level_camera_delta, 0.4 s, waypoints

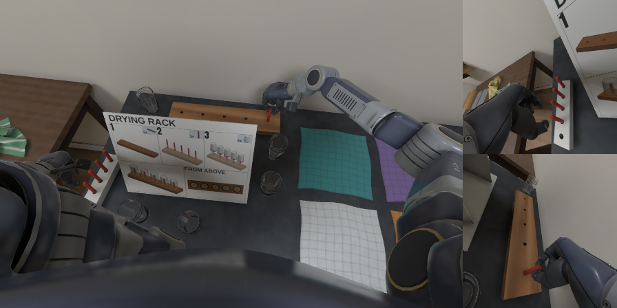R 146 629 485, 1 100 0, -81 0 58, 2, tips 15 34 125, 16 58 126, 6 44 66, -10 42 59, -21 40 53. L -453 575 203, -12 99 -10, 42 -4 -91, 14, tips 15 -27 124, 15 -68 126, 6 -44 74, -10 -40 66, -21 -39 60. Base. Head 6 64. Camera 726, 0 90 43, 100 0 0

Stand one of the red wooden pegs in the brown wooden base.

R500501500500500500507t500495500i499505500m500500501r500499501l500500500 L500500500500501500499t500501500i500499500m500500499r500500500l500500500 B500500500 E500500
